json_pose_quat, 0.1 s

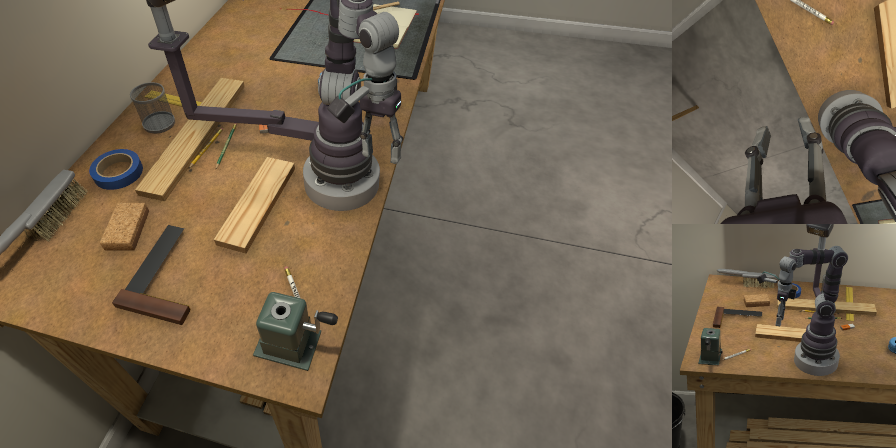R 158 114 1158, 5 8 -100, -20 -98 -9, 36. Camera 714 209 1646, -61 -19 -77, -28 96 -2
{"arm": {"position": [0.158, 0.114, 1.158], "rotation": [0.044, -0.994, 0.099, -0.019], "gripper": 0.036}}

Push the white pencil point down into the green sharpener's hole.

{"arm": {"position": [0.172, 0.098, 1.140], "rotation": [0.068, -0.976, 0.208, -0.015]}}
